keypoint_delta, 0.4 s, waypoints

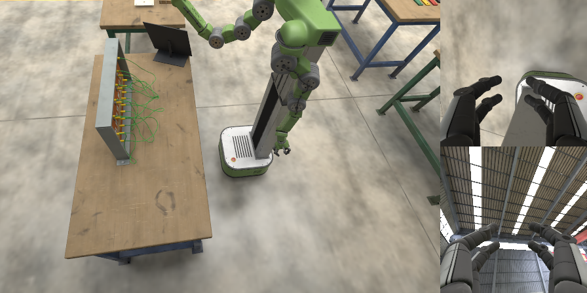R -285 511 1361, -46 -88 11, 15 5 99, 51, tips 18 -33 147, 18 34 147, -18 33 147, -18 -33 147. L 578 1499 824, 29 96 -7, -95 27 -14, 40, tips 18 28 147, 18 -28 147, -18 -28 147, -18 28 147. Base. Camera 2112, 7 87 49, 100 -8 0

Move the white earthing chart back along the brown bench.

R522490528530484562561505541t500500500i500500500m500500500r500500500 L500500500496501499505499501t500500500i500500500m500500500r500500500 B500500500
